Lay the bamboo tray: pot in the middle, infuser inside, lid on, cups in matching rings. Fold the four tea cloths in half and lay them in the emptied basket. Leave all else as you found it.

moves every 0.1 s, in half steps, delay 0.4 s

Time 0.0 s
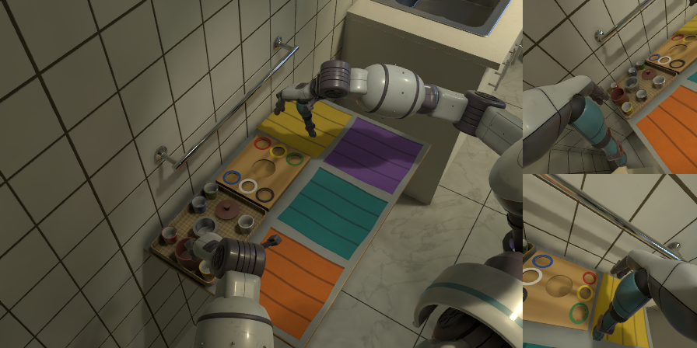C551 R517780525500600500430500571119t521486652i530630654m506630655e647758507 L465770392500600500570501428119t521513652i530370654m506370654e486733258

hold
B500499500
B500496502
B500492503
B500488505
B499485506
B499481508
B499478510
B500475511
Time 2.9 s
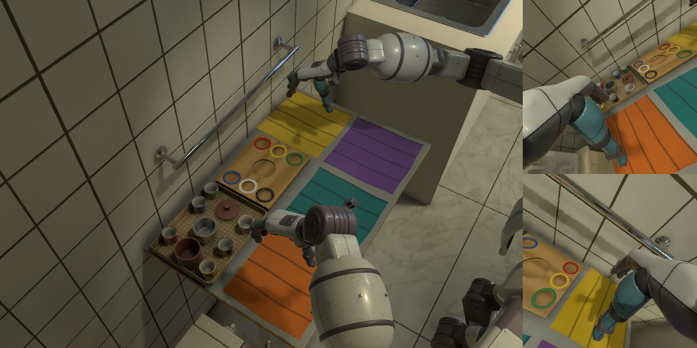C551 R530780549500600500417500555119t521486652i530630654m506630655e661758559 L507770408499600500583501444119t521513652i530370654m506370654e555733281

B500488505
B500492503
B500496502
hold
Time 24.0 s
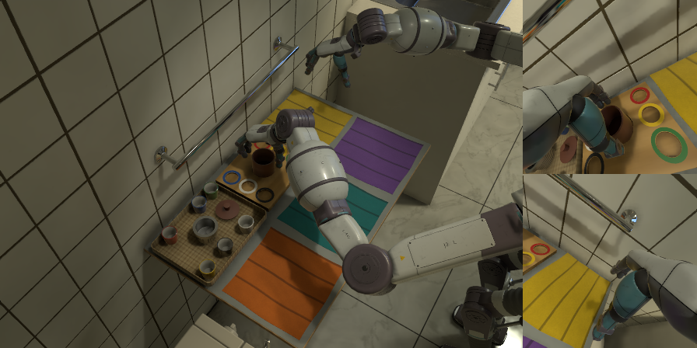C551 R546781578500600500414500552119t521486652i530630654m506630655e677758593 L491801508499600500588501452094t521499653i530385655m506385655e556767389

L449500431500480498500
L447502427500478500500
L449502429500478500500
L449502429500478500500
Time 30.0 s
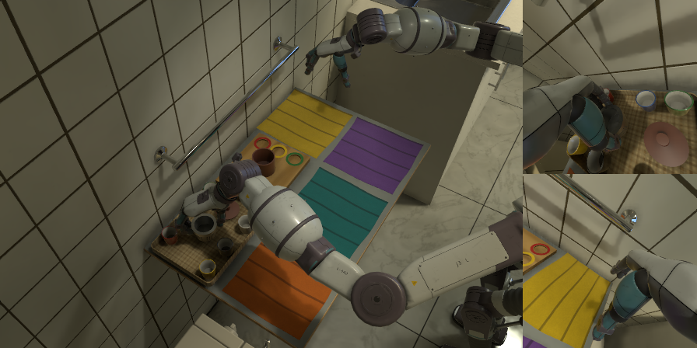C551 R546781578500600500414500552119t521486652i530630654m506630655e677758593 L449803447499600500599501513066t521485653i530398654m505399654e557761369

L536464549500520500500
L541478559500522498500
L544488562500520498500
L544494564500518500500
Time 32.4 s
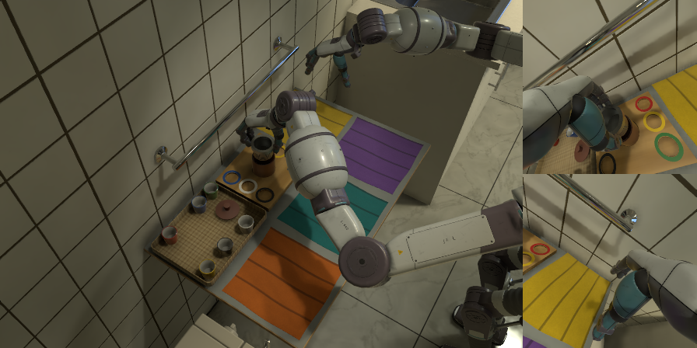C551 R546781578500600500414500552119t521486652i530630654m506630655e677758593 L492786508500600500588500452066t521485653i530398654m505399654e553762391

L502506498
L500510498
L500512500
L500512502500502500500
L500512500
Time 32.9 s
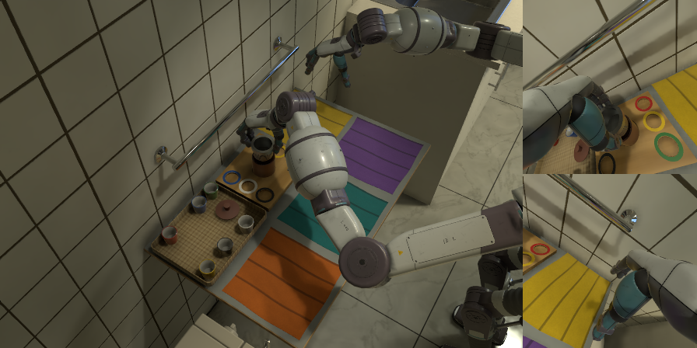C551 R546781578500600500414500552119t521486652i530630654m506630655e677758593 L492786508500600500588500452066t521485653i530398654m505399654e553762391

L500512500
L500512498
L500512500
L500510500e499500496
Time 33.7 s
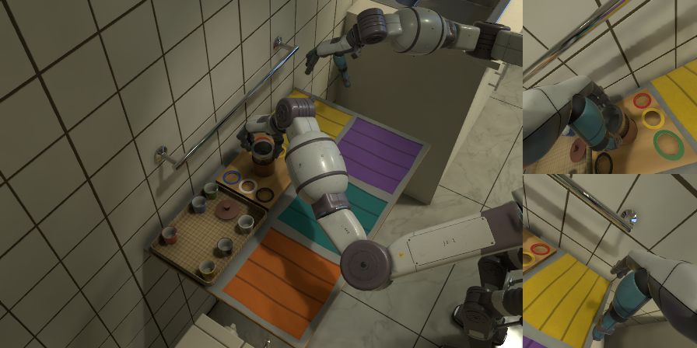C551 R546780578500600500414500552119t521486652i530630654m506630655e677758593 L492791508500600500588500452066t521485653i530398654m505399654e554764390

L500510500
L500510500
L500510500
L500508500
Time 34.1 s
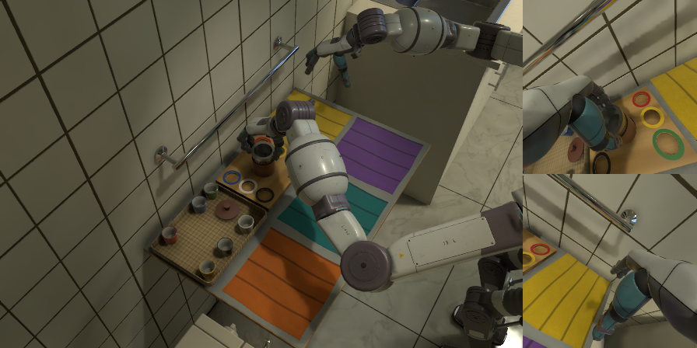C551 R546780578500600500414500552119t521486652i530630654m506630655e677758593 L492794508500600500588500452066t521485653i530398654m505399654e554765390

L500506500
L500506500
L500506500
L500506500
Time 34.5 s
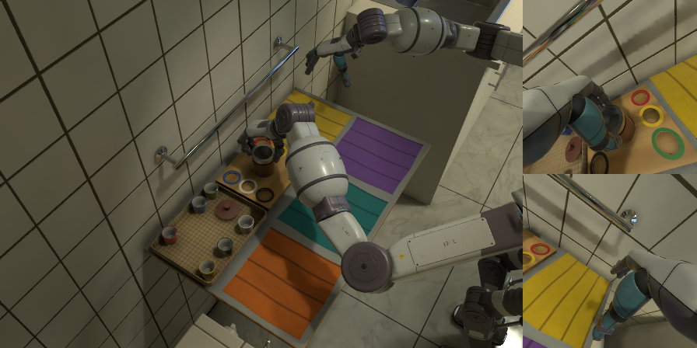C551 R546780578500600500414500552119t521486652i530630654m506630655e677758593 L492796508500600500588500452066t521485653i530398654m505399654e555766390

L500508500
L500508500
L500510500
L500500500
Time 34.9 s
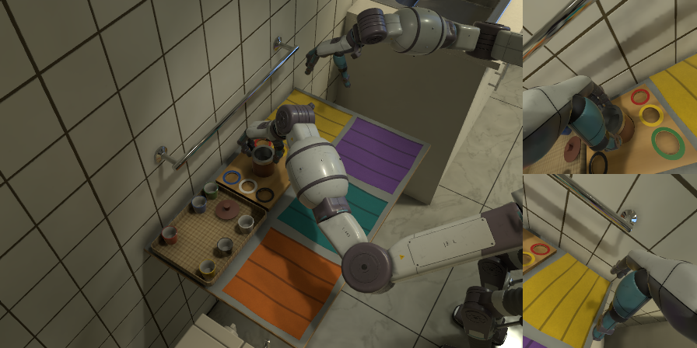C551 R546780578500600500414500552119t521486652i530630654m506630655e677758593 L492797508500600500588500452066t521485653i530398654m505399654e555766390

hold
hold
hold
hold
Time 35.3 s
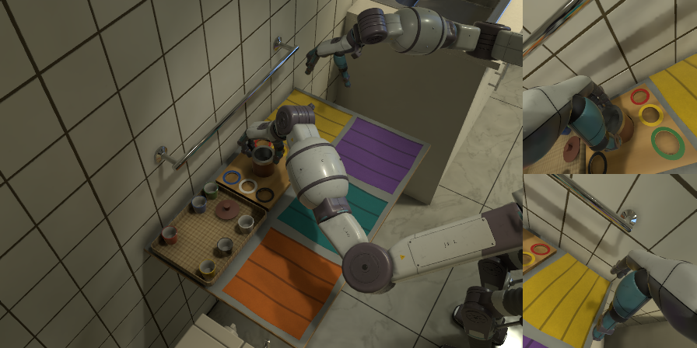C551 R547780578500600500414500552119t521486652i530630654m506630655e677758593 L492798508500600500588500452066t521485653i530398654m505399654e555767390

hold
Lt501494500i499504500m501502500
Lt500499500i500500501m500501500
Lt500501500i500499500m500499500
hold
Lt500501500i500499500m500499500
Lt500501500i500499500m500499500
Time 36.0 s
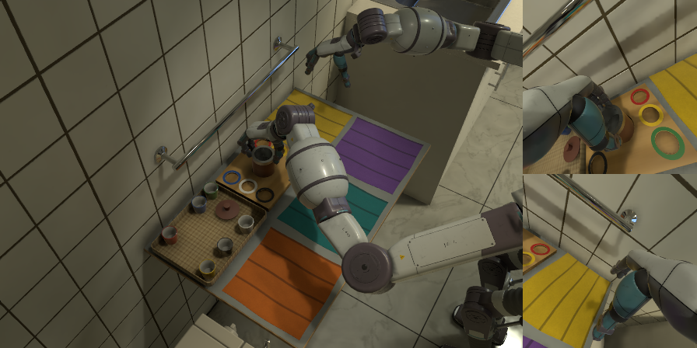C551 R547780578500600500414500552119t521486652i530630654m506630655e677758593 L492798508500600500588500452067t521486653i530398654m506399654e555767390

Lt500505500i500495500m500494500
Lt500509500i500492500m500491500
Lt500509500i500491500m500490500
Li500495500
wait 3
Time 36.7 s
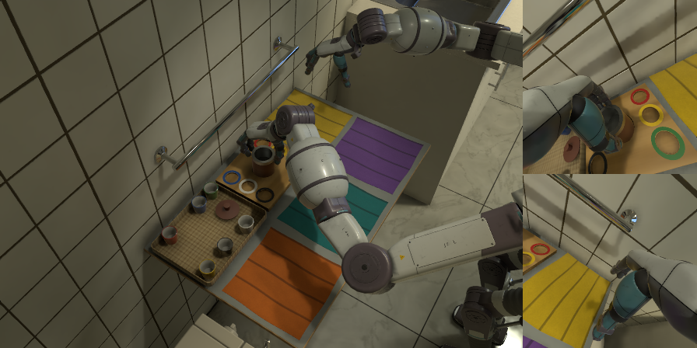C551 R546780578500600500414500552119t521486652i530630654m506630655e677758593 L492798508500600500588500452079t521492653i530392654m505393654e555767390

hold
L500490500
L500476500
L498460498
L495452491500498500500t500497500i500503500m500502500
L484458476500492500500t500494500i500506500m500505500
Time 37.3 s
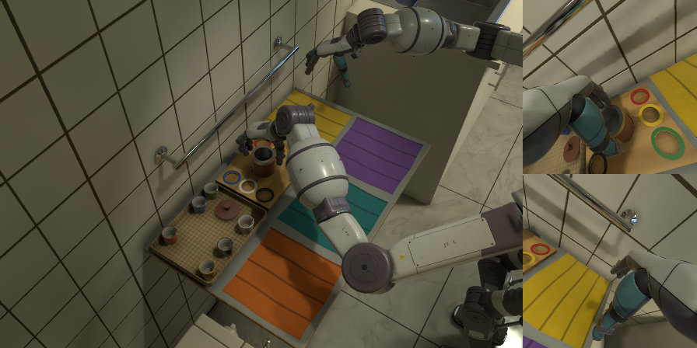C551 R546780578500600500414500552119t521486652i530630654m506630655e677758593 L492798508500600500588500452090t521497653i530387654m505387654e555767390

L474476463500488500500t500491500i500509500m500509500
L465492455500484500500t500489500i500510500m500510500
L462502451500484500500t500489500i500511500m500511500e498490474
L462506449500484500500t500489500i500511500m500511500
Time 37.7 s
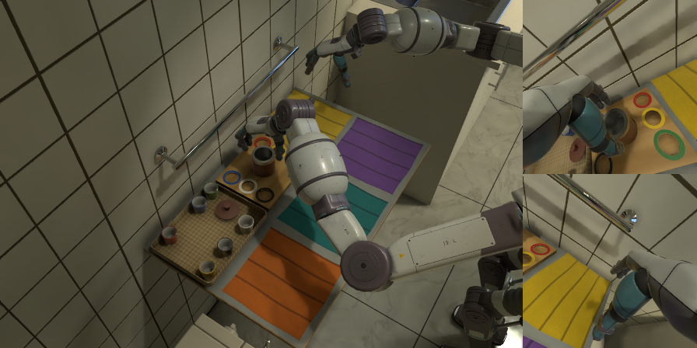C551 R546780578500600500414500552119t521486652i530630654m506630655e677758593 L491790507500600500588500452089t521497653i530387654m505387654e554764390

L462504449500482500500t500490500i500511500m500511500
L462504449500482500500t500491500i500505500m500505500
L462504449500484500500t500498500i500505500m500505500
L462504449498484500500t500498500i500502500
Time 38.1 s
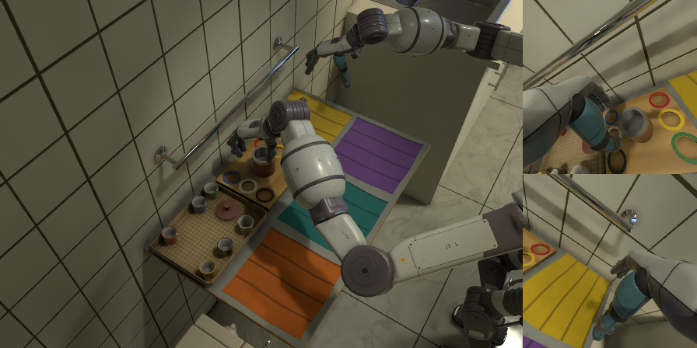C551 R546781578500600500414500552119t521486652i530630654m506630655e677758593 L485787498500600500592500462066t521485653i530399654m505398654e554762385

L462504449498482500500t500501500i500501500m500501500
L464508449500482500500t500495500i500503500m500501500e501492480
L464512451500480502500t500498500i500501500e501494480
L467522456500482502500t500497500i500502500m500502500
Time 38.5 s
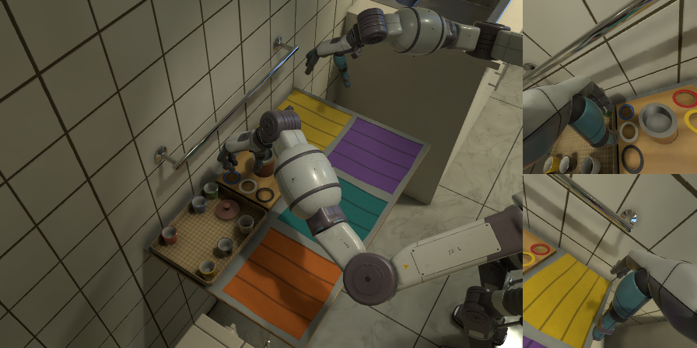C551 R547780578500600500414500552119t521486652i530630654m506630655e677758593 L476788487500600501596500474046t521475653i530409654m505408654e554762380

L472534464500488500500t500501500i500499500m500501500
L480542473498494500500
L487548480t500501500
L495544491
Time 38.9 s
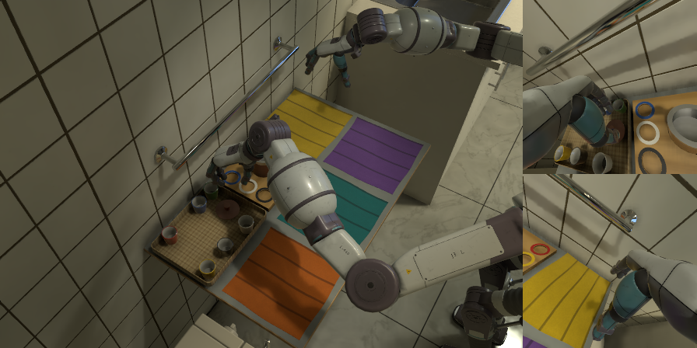C551 R546780578500600500414500552119t521486652i530630654m506630655e677758593 L468790476500600501599500488041t521473653i530412654m505410654e554760376

L497536496
L500526500
L500516500
hold
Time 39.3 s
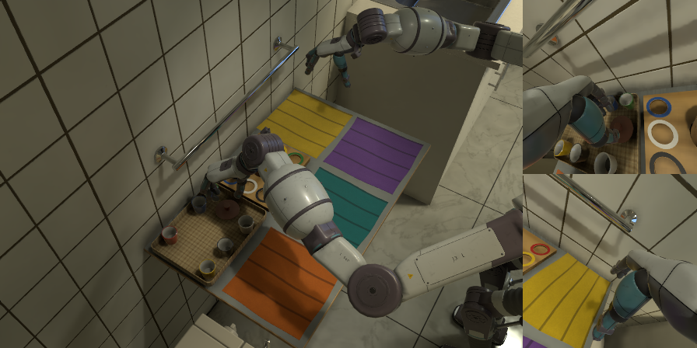C551 R546780578500600500414500552119t521486652i530630654m506630655e677758593 L464798470500600500600500493042t521474653i530411654m505411654e556763374

hold
hold
L500506500
L500512500
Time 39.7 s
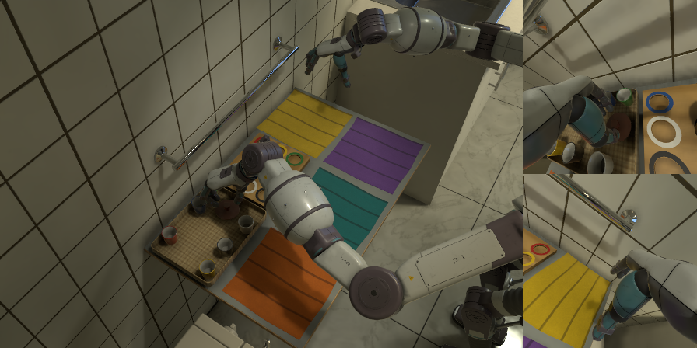C551 R546780578500600500414500552119t521486652i530630654m506630655e677758593 L464804469500600500600500493042t521474653i530411654m505411654e557765374

L500518502
L500522502
L500522502
L498518500
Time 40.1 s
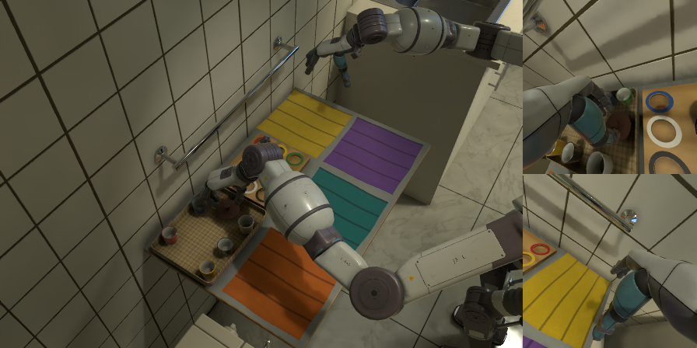C551 R547780578500600500414500552119t521486652i530630654m506630655e677758593 L464805469500600500600500493042t521474653i530411654m505411654e557765374

L498512500
L500508500
hold
hold
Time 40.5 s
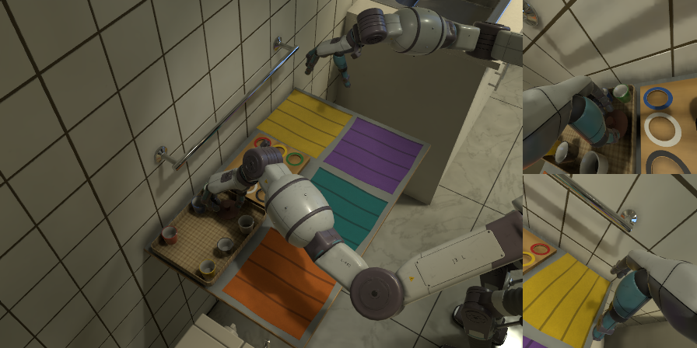C551 R546781578500600500414500552119t521486652i530630654m506630655e677758593 L464810469500600500600500493042t521474653i530411654m505411654e558767374

Lt500498500i500501500m500502500
Lt500495500i500505500m500505500
Lt500495500
Lt500495500i500505500m500505500
Lt500496500i500505500m500505500
Lt500496500i500505500m500505500
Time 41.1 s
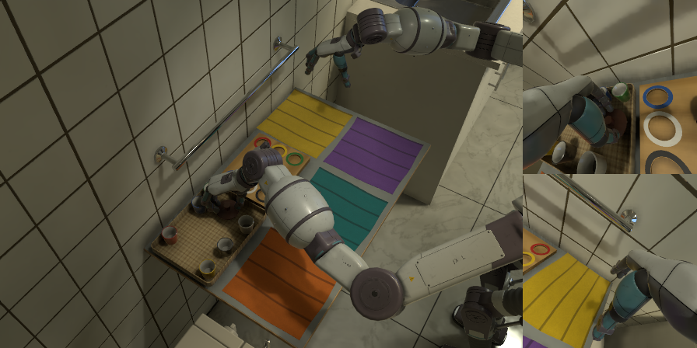C551 R546780578500600500414500552119t521486652i530630654m506630655e677758593 L463811469500600500600500493042t521473653i530411654m505411654e559768374

Lt500496500i500505500m500505500
Lt500496500i500505500m500505500
Lt500496500i500505500m500505500
Lt500495500i500505500m500505500
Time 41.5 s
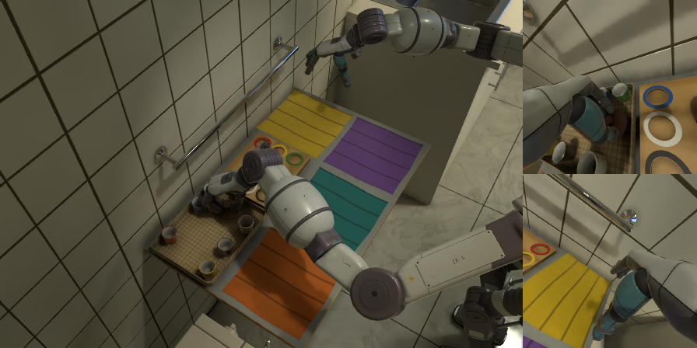C551 R546780578500600500414500552119t521486652i530630654m506630655e677758593 L463811469500600500600500493029t522467653i530417655m506418654e559768374

Lt500495500i500505500m500505500
Lt500495500i500505500m500505500
Lt500501500i500501500m500505500
Lt500497499i500502499m500501499
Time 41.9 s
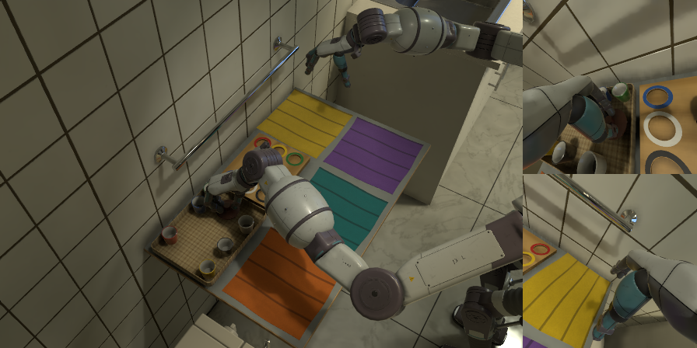C551 R546780578500600500414500552119t521486652i530630654m506630655e677758593 L463811469500600500600500493019t522463653i530424655m506424654e559768374

Lt500492498i499505498m500501499
Lt501489497i499506498
Lm501502499
Li500506498
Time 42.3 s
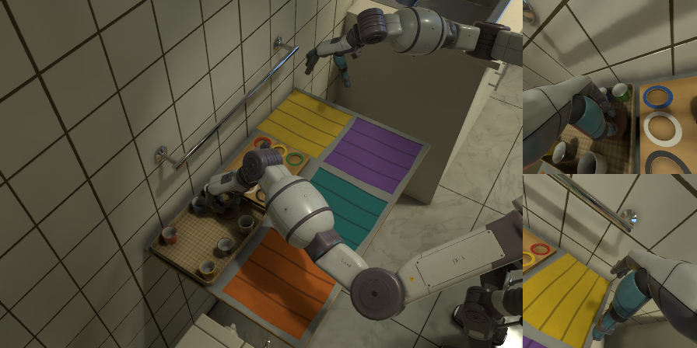C551 R547780578500600500414500552119t521486652i530630654m506630655e677758593 L463811469500600500600500493012t522461654i530427655m505429655e559768374

Li500507498m501503499
L500500500502500500500
Lt500490498e497494496
hold
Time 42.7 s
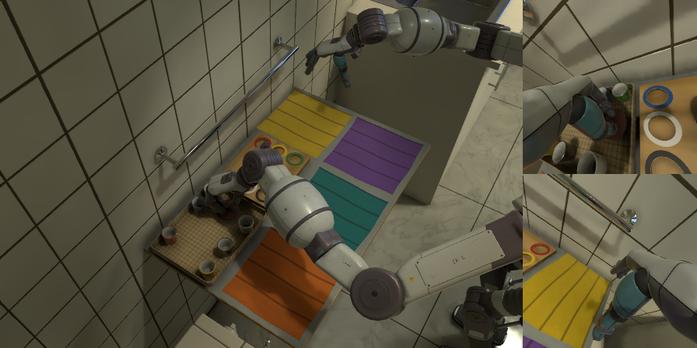C551 R547780578500600500414500552119t521486652i530630654m506630655e677758593 L463811469500600500600500493011t522459653i530427655m505428655e559768374

hold
L500490502t501489497m500504498
L500476502500502500500i500507498
L500458502
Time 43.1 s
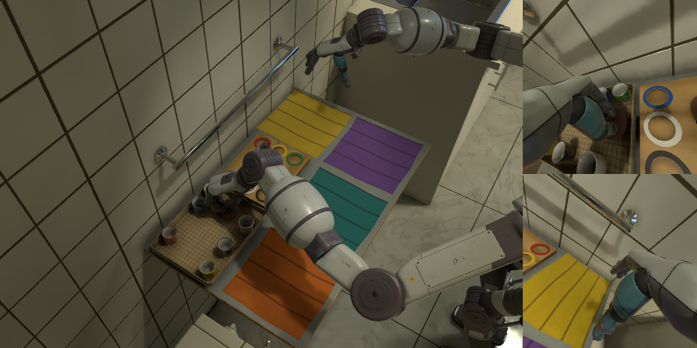C551 R546780578500600500414500552119t521486652i530630654m506630655e677758593 L463811469500600501600500493011t522459653i530428655m506428655e558767374

L502446502500504500500i500508497
L505438505500506500500t501488496
L505436509i499508497
L510438515500504500500
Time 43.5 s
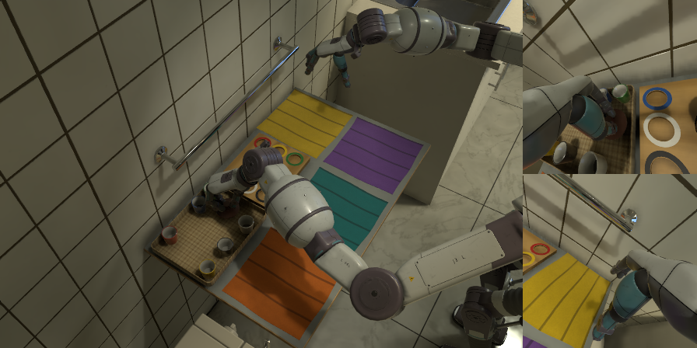C551 R546781578500600500414500552119t521486652i530630654m506630655e677758593 L463809470500600501600500493010t521459654i530428655m506428655e558766374

L516444524500506498500e487476510
L523454533500510498500
L529462542500514500500
L535478547498516500500
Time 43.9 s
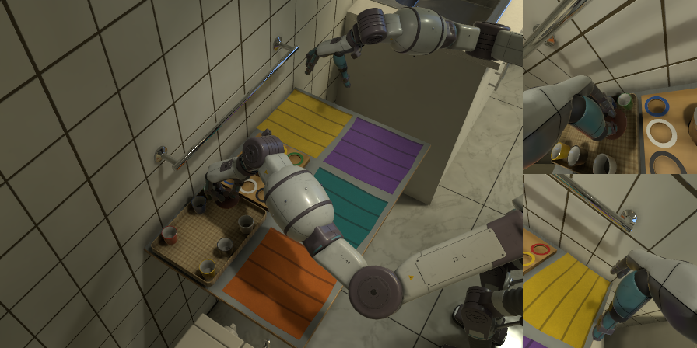C551 R546780578500600500414500552119t521486652i530630654m506630655e677758593 L464796471500600501599501490010t521459653i530428655m506428654e556763374

L536484549500514500500
L538494553500514500500
L538496553500514498500
L538498551500512498500e495502523
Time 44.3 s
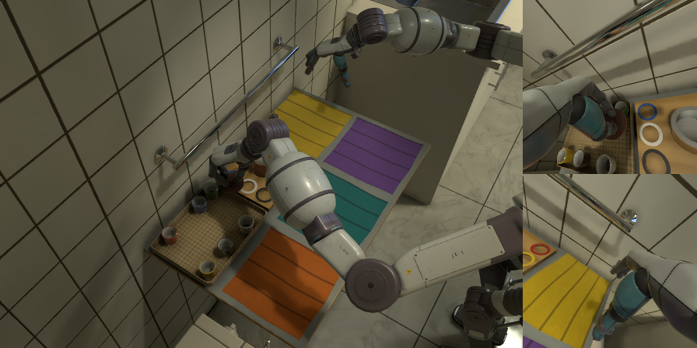C551 R547781578500600500414500552119t521486652i530630654m506630655e677758593 L469786478500600501598500482010t521459653i530428654m506428654e554759376

L538498553502512500500e495500523
L538498553502514500500
L538494551500514500500
L537500547500514500500
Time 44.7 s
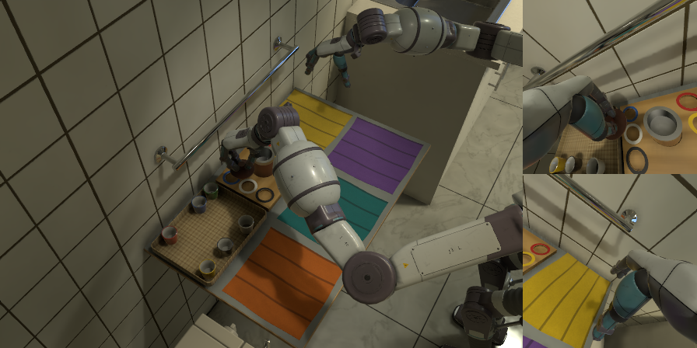C551 R546781578500600500414500552119t521486652i530630654m506630655e677758593 L477784489500600500596500472010t521459653i530428654m506428654e553760382

L533502544500514500500t502488497
L523506535500510500500
L518510528
L510514515
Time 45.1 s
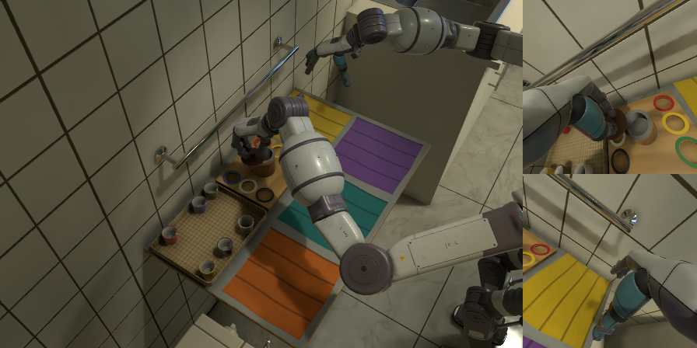C551 R546780578500600500414500552119t521486652i530630654m506630655e677758593 L485784500500600500593500463010t521459653i530428654m506428654e553761387

L505514505
hold
hold
hold
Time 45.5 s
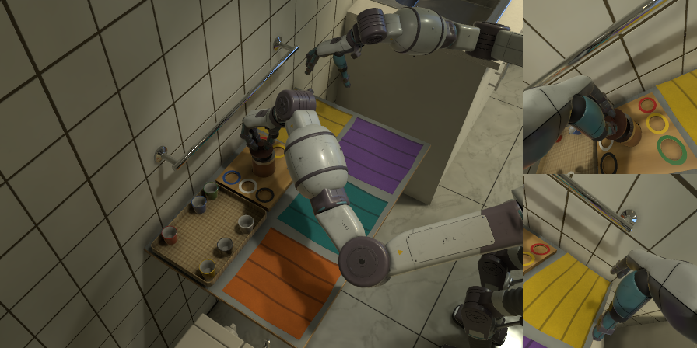C551 R546780578500600500414500552119t521486652i530630654m506630655e677758593 L491785508500600500590500456010t521459653i530428655m506429654e553762392

L500502500
L500506498
L500508498
L500508498
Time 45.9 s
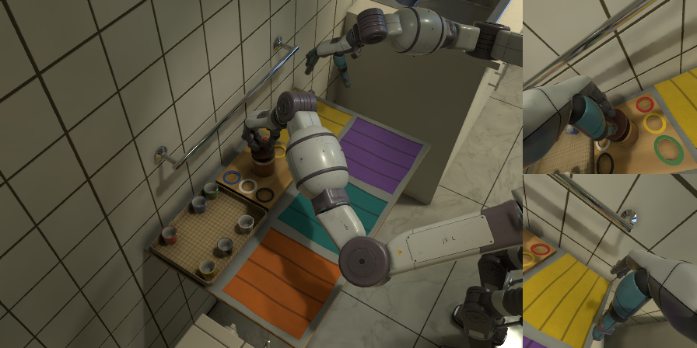C551 R546780578500600500414500552119t521486652i530630654m506630655e677758593 L491787509500600500590500456010t521459653i530428655m506429654e553763392

L500508500
L502508500
L502508500
L500508500
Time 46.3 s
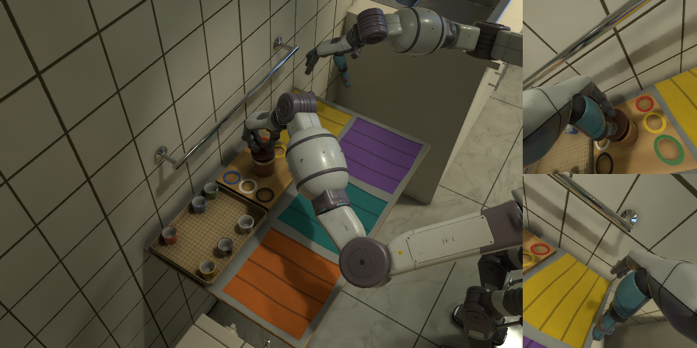C551 R546781578500600500414500552119t521486652i530630654m506630655e677758593 L491788508500600500590500456010t521459653i530428655m506429654e554764392

L500506500
L500506500
L500506500
L500506500
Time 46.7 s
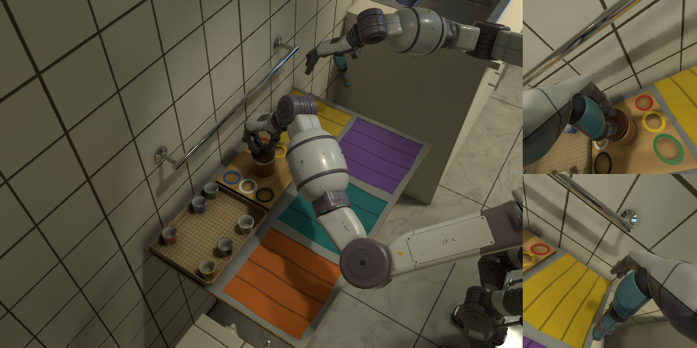C551 R546781578500600500414500552119t521486652i530630654m506630655e677758593 L491790508500600500590500456010t521459653i530428655m506429654e554765392

L500508500
L500510500
L500500500t503488497
hold
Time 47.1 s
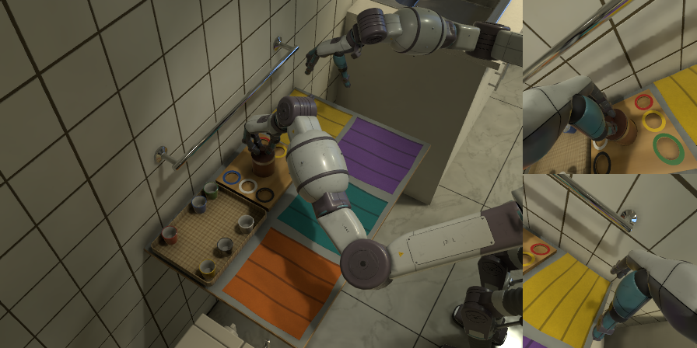C551 R546780578500600500414500552119t521486652i530630654m506630655e677758593 L491791508500600500590500456010t521459653i530428654m506429654e554765391

hold
hold
hold
hold
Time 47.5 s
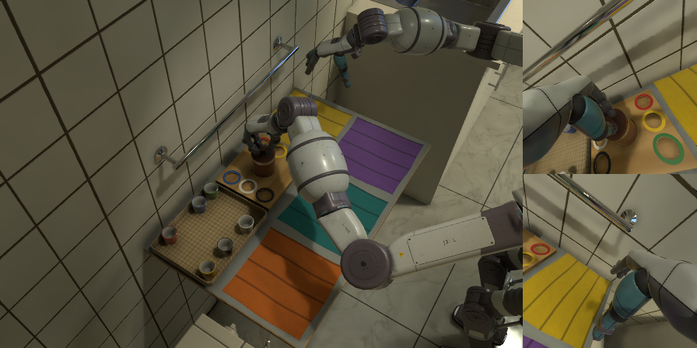C551 R547781578500600500414500552119t521486652i530630654m506630655e677758593 L491791508500600500590500456010t522459653i530428654m506429654e554765391

Lt502491498i500505499m500503499
Lt500497500i500502500m500501500
Lt500501500i500499500m500499500
hold
Lt500501499i500499499m500499499
Li500499500m500499500
Lt500503500i500496500m500496500
Lt500507500i500492500m500490500
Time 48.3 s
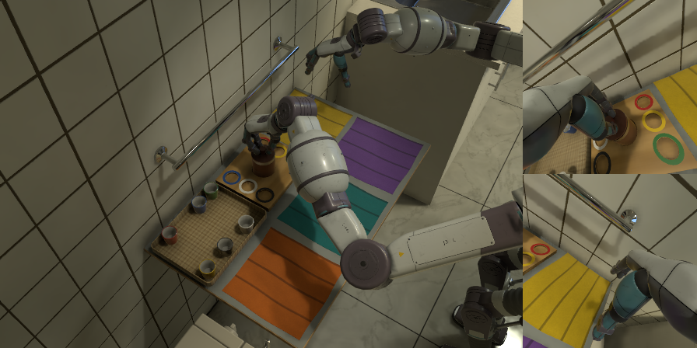C551 R547780578500600500414500552119t521486652i530630654m506630655e677758593 L491791508500600500590500456012t522460654i530427655m506428655e554765392

Lt500509500i499488500m500488500
Lt500505500i500492500m500492500
Li500497500
hold
hold
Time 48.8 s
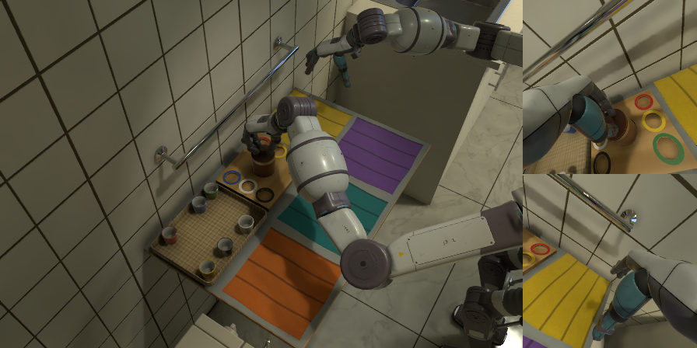C551 R547780578500600500414500552119t521486652i530630654m506630655e677758593 L491791508500600500590500456020t522463653i530423655m506423654e554765392

hold
L500490500t500502500i500498500m500498500
L500476498t500505500i500495500m500495500
L499462490t500509500i500491500m500492500
L495460479t500511500i500490500m500490500
L490476461t500511500i500489500m500489500
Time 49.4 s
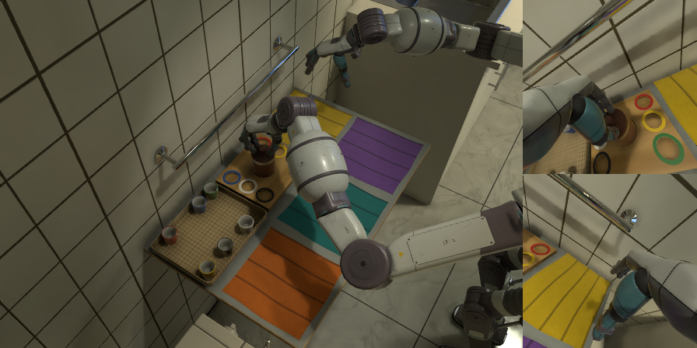C551 R546780578500600500414500552119t521486652i530630654m506630655e677758593 L491791508500600500590500456033t522469653i530416655m506415654e554765392

L486496445500502498500t500508500
L485510438
L484510436500502500500
L485510438e507492440
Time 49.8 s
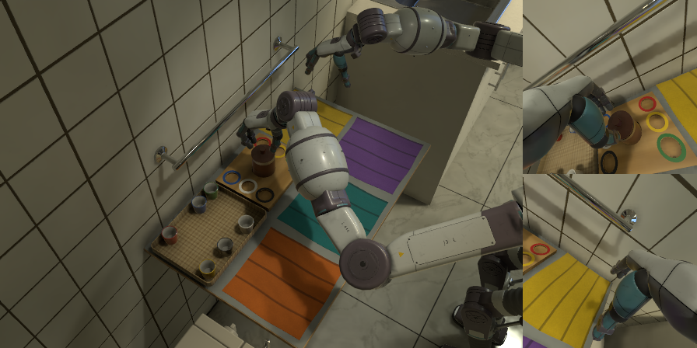C551 R547780578500600500414500552119t521486652i530630654m506630655e677758593 L491783505500600500590501456052t521478653i530406655m506406654e553763390

L487512439
L485510440500502498500
L485510438
L484510436500502500500
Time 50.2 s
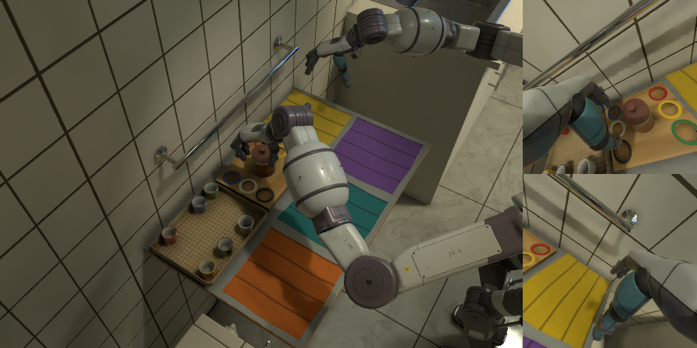C551 R546781578500600500414500552119t521486652i530630654m506630655e677758593 L488785492500600500589500455064t521484653i530400655m506400654e555763379

L487512437
L485510440500502500500
L485510440
L485514438500502500500e514484447
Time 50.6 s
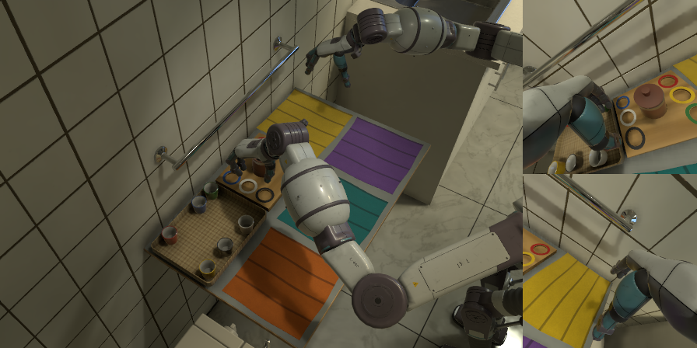C551 R546780578500600500414500552119t521486652i530630654m506630655e677758593 L485787479500600500589500454064t521484653i530400655m506400654e557761367

L485520440
L486526445
L489540455500502498500
L493548469
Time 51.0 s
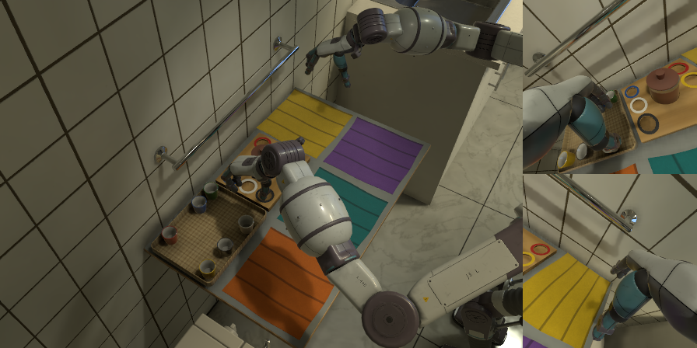C551 R546780578500600500414500552119t521486652i530630654m506630655e677758593 L482789465500600500588500453064t521484653i530400655m506400654e560760356

L497554482500500500500
L499550492
L500544498
L500534500
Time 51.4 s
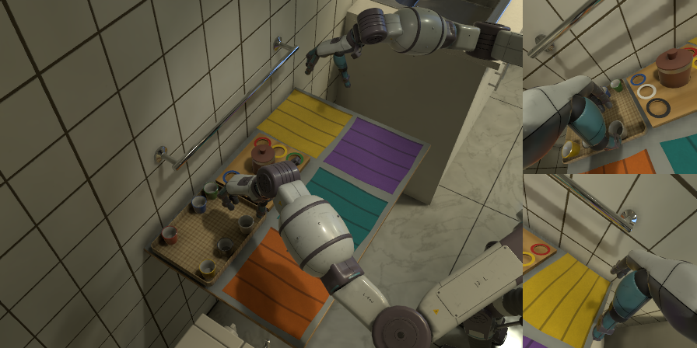C551 R547780578500600500414500552119t521486652i530630654m506630655e677758593 L479796454500600500587499452064t521484653i530400655m506400654e564758347

L502530500
L500520500
L500512500
hold
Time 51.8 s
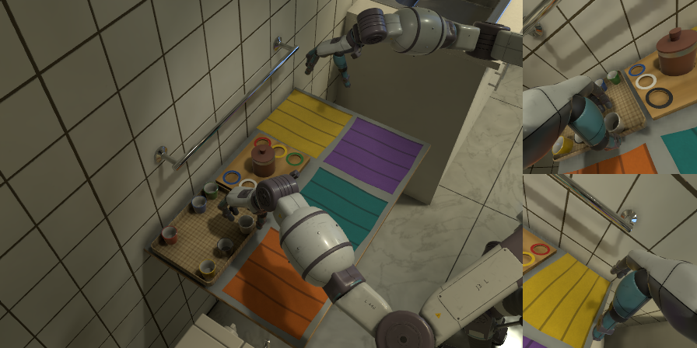C551 R546780578500600500414500552119t521486652i530630654m506630655e677758593 L479806453500600500588500452064t521484653i530400655m506400654e567761345

hold
Lt500496500i500502500m500501500
Lt500492500i500505500m500505500
Lt500493500
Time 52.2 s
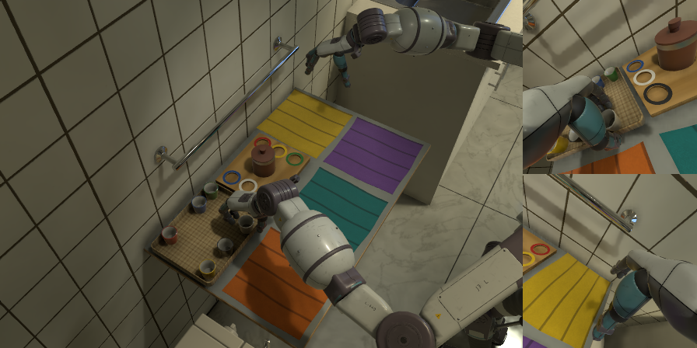C551 R546780578500600500414500552119t521486652i530630654m506630655e677758593 L479810453500600500588500452064t521484653i530400655m506400654e567763345

Lt500495500i500505500m500505500
Lt500501500i500505500m500505500
Li500505500m500505500
Li500505500m500505500
Li500505500m500505500
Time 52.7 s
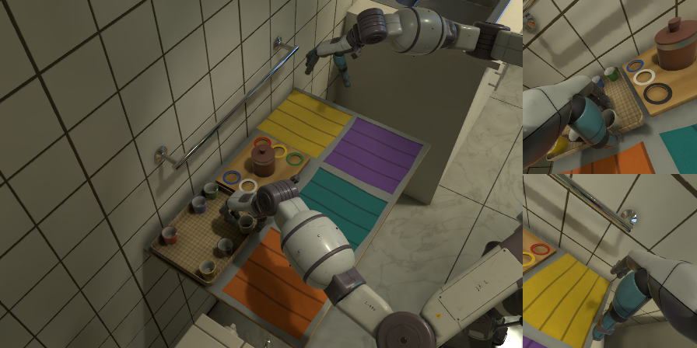C551 R546780578500600500414500552119t521486652i530630654m506630655e677758593 L479810453500600500588500452054t522478653i530404655m506404654e567763345

Li500505500m500504500
Li500505500m500504500
Li500505500m500504500
Li500505500m500504500
